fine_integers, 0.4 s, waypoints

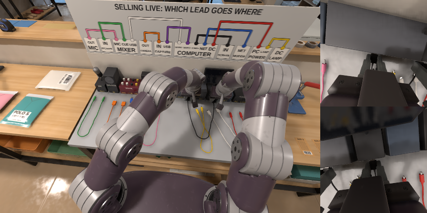R 573 -236 37, 34 1 -94, 1 -100 0, 20. L 572 -92 36, 33 0 -94, 0 -100 1, 20. Base. Camera 18 7 649, 61 7 -79, 11 -99 0
57257,-23642,3654,-30901,-120,-5368,1972,57200,-9181,3638,30902,88,5317,1975,0,0,0

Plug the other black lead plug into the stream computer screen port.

57882,-23683,3666,-30896,-133,-5459,48,57873,-9147,3752,30891,85,5425,0,-27,-3,-3
